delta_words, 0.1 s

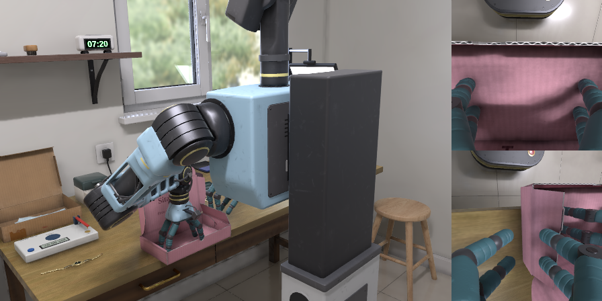R -34 513 1254, -28 92 -26, -68 -38 -63, 28, tips 19 -22 131, 19 22 131, -19 23 131, -19 -22 131. L -152 571 1133, 0 100 0, -73 0 -68, 112, tips 19 66 131, 19 -66 131, -19 -66 131, -19 66 131. Base. Camera 584, -1 25 97, 100 3 0

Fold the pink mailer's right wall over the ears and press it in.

R left 16 down 9 near 14 tipaway 0 open 1t500500500i500501500m500501500r500500500 L down 9 tipaway 0 close 11t500495502i500505502m500505502r500493502 B500500500
